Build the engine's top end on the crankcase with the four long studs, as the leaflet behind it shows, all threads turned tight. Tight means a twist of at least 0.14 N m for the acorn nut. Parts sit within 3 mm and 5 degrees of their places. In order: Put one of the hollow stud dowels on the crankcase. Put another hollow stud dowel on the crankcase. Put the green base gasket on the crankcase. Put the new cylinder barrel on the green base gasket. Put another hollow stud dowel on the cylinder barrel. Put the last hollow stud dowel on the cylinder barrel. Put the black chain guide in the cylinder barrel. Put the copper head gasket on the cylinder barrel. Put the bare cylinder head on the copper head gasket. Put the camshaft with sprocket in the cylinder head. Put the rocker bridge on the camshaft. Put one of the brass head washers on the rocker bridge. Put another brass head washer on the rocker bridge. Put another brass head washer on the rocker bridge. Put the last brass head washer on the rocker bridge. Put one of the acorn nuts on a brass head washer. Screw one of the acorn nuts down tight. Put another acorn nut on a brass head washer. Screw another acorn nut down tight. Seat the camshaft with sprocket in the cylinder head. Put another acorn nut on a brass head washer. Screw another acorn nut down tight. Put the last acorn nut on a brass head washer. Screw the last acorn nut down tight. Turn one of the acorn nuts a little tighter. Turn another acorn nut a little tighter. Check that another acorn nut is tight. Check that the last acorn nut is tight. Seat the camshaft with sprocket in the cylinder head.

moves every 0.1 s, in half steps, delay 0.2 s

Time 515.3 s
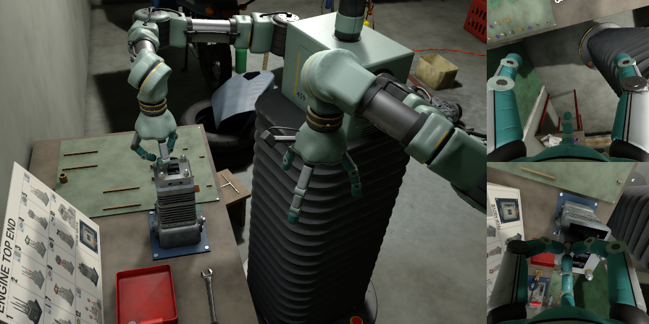C540 R453683473500600500600500495015t500484632i512509633m486507632e444628543 L536647410500600500449500586142t500582647i571459647m429459647e595610380

R510482469498392500500
R510494471500378500500
R507498473500376500500
R507502473500378500500
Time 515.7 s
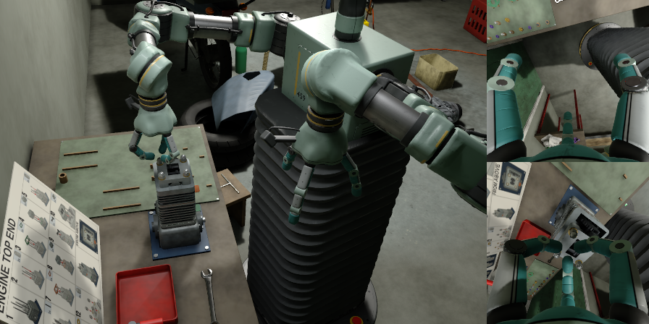C540 R454678468500600500592500540021t500482632i516510632m484509632e445622538 L536647410500600500449500586142t500582647i571459647m429459647e595610380

R507506473498386500500
R508520477498412500500
R508532481498444500500
R504536491500472500500
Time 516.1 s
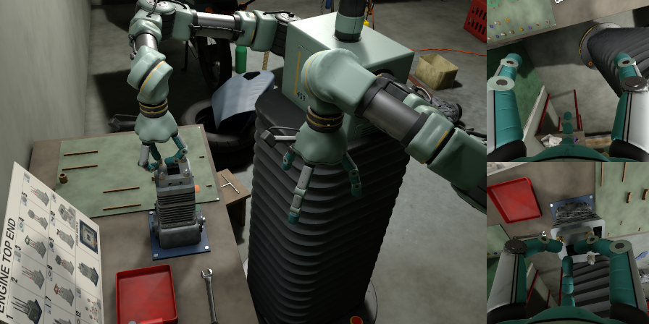C540 R456678463500600501538499592021t500482633i516510633m484509632e448618533 L536647410500600500448500586142t500582647i571459647m429459647e595610380

R500530498
R502518502
hold
R502500502
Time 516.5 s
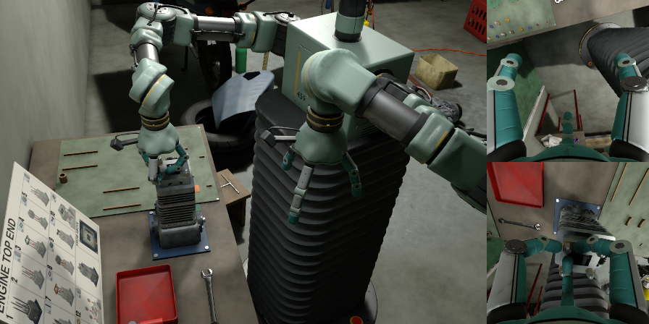C540 R456684460501600501513499599021t500482633i516510633m484509632e448620530 L536647410500600500449500586142t500582647i571459647m429459647e595610380

hold
hold
Rt500505500i496497500m504498501
R501498504
Rt500505500i496497500m504498500
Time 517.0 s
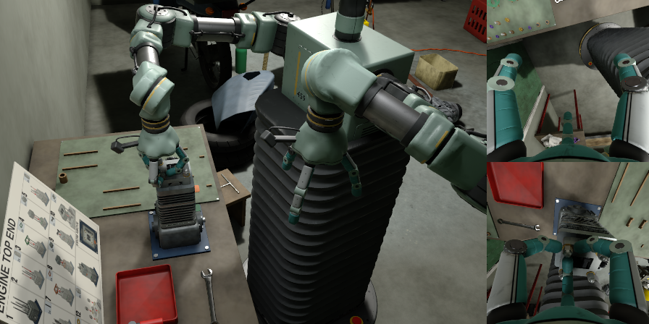C540 R456686460500600500513499599021t500482633i516510633m484509632e448621530 L536647410500600500449500586142t500582647i571459647m429459647e595610380

Rt500504500i496497500m505498500
Rt500499500i496497500m505498500
Rt500500499i500499500m501500500
Rt500510493i487492489m513492489
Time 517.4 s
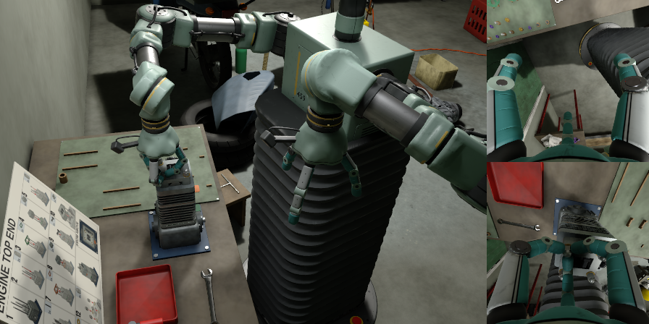C540 R456686460500600500513500599011t500487633i511507633m488507633e448621530 L536647410500600500448500586142t500582647i571459647m429459647e595610380

Rt500521483i476486474m523486474
Rt500526476i470483462m529483462
Rt500525478i471484464m529483464
R501496504498508502500i471483464
R501494504500524502500
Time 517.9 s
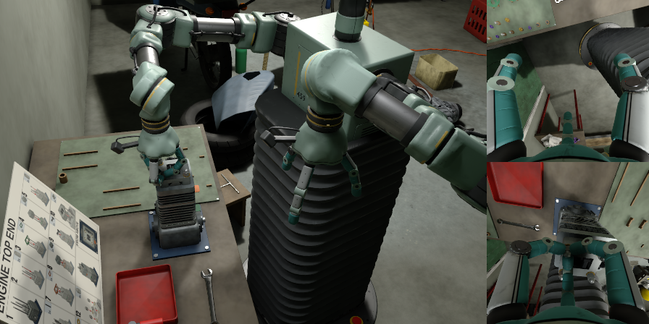C540 R456686460500600501513499599008t500488632i510506632m490506632e448621530 L536647410500600500449500586142t500582647i571459647m429459647e595610380

R501494504500538500500
R501496504500544500500
R501496504500544500500
R501496504500544500500
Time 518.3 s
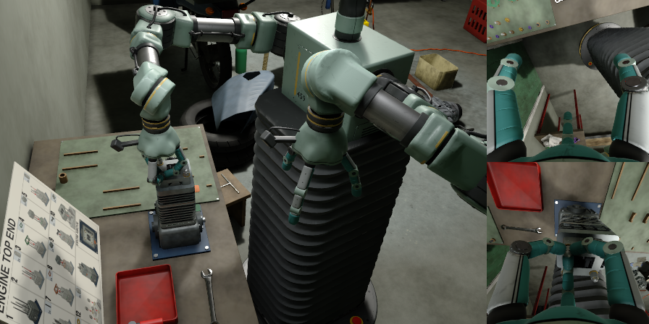C540 R456686460500600500525500597008t500488632i510506632m490506632e448622530 L536647410500600500448500586142t500582647i571459647m429459647e595610380

R501496504500540500500
R501496504500530500500
R501496504500520500500
R501496504500516500500e499514496
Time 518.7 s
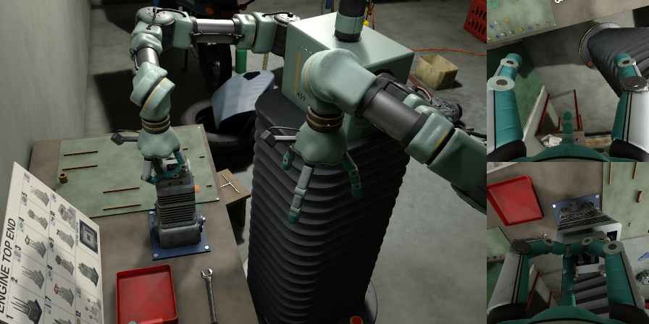C540 R456686460500600500550500587008t500488632i510506632m490506632e448623530 L536647410500600500449500586142t500582647i571459647m429459647e595610380

R501498504500498500500e501504496
Re503496496
hold
R501498504500500500500
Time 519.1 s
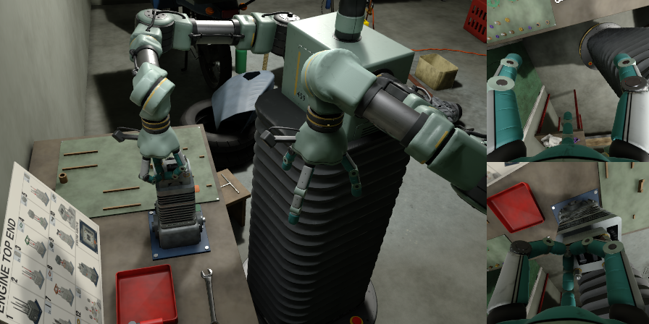C540 R456686460500600500557500582008t500488632i510506632m490506632e448624530 L536647410500600500449500586142t500582647i571459647m429459647e595610380

hold
hold
R501496504500506500500
R501496504498514500500
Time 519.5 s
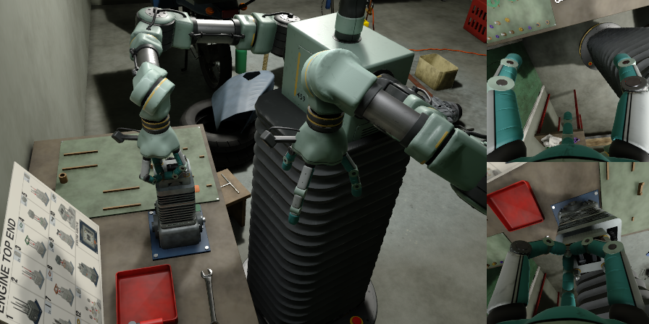C540 R456686460500600501555499583008t500488632i510506632m490506632e448623530 L536647410500600500449500586142t500582647i571459647m429459647e595610380

R499496504498520500500
R499496504500520500500
R499496504500516500500
Ri471483463m528482463
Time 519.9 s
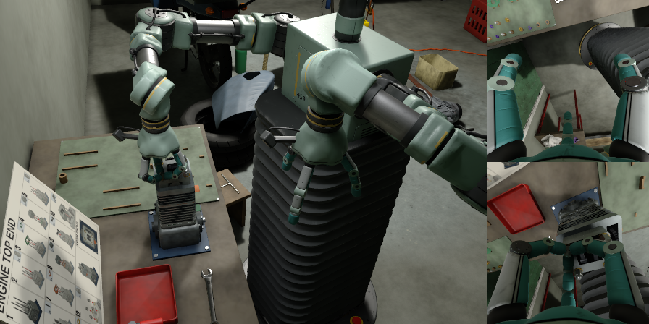C540 R456686460500600500562500579008t500488632i510506632m490507632e448623530 L536647410500600500449500586142t500582647i571459647m429459647e595610380

hold
hold
Rt500516488i479488480m520487480
R499494504t500503498i495497497m504497497
Rt500499500i501500500m499500500
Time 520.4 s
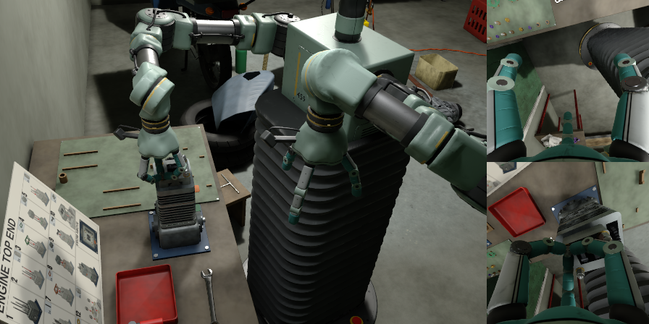C540 R456686460500600500565500576008t500488632i510506632m490507632e448624530 L536647410500600500448500586142t500582647i571459647m429459647e595610380

R500490502t500497500i502501500m498501500
R502480502t500496500i503502500m497502500
R505468507500496500500t500495499i505503499m496502499
R518456526500484500500t500496500i504503500
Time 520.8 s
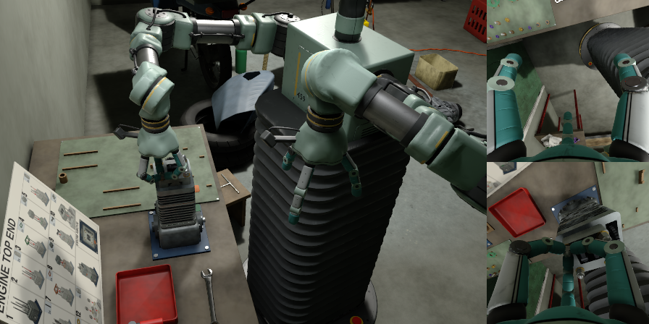C540 R456685460500600500566500575011t500486633i511506633m488508633e448623530 L536647410500600500449500586142t500582647i571459647m429459647e595610380

R531452549500466500500i503502500
R547468572500440500500
R555492586500422500500
R545522572500436500500
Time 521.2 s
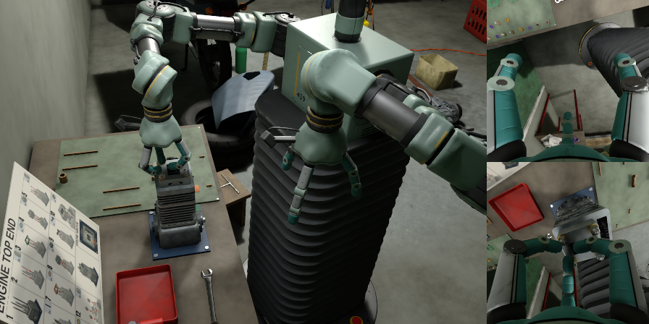C540 R459679463500600500559500581020t500482632i515509632m485509632e448618533 L536647410500600500449500586142t500582647i571459647m429459647e595610380

R529540548500464500500
R514542523500486498500
R506532509
R501518504
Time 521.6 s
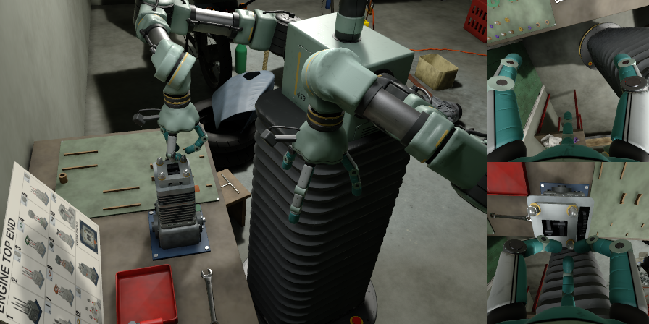C540 R467681476500600500524500597021t500482632i516509632m484510632e445618543 L536646410500600500449500586142t500582647i571459647m429459647e595610380

hold
R501500504
hold
hold
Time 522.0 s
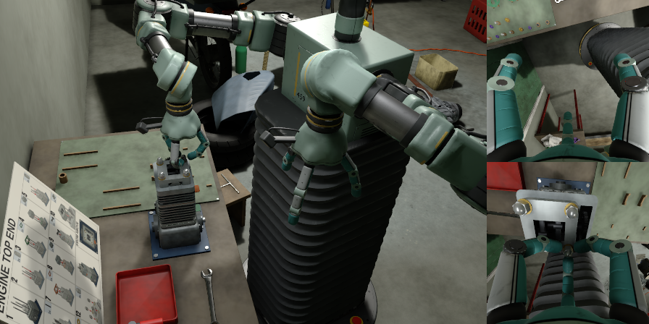C540 R467686476500600500522500598021t500482632i516509632m484510632e445621543 L536647410500600500448500586142t500582647i571459647m429459647e595610380

hold
Rt500505500i497498500m503498500
R502498502i496497500m504497500
Rt500505500
Rt500504500i496497500m504497500
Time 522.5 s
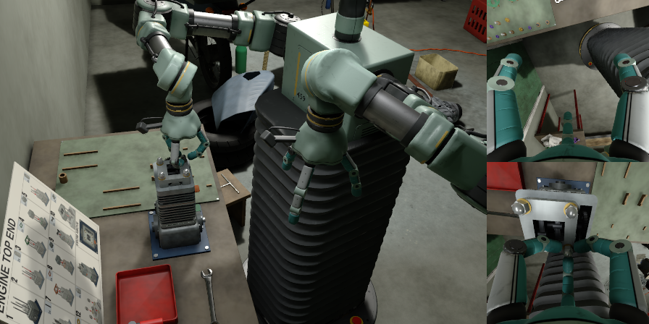C540 R467686477500600500522500598020t500482633i516509632m484509632e445621543 L536647410500600500449500586142t500582647i571459647m429459647e595610380

Rt500504500i496498500m504498500
Rt500499500i499500500m502499500
Rt500509493i487493490m513493490
Rt500519484i476486475m524486475
R502498502500504502500t500525476i470483462m529483462
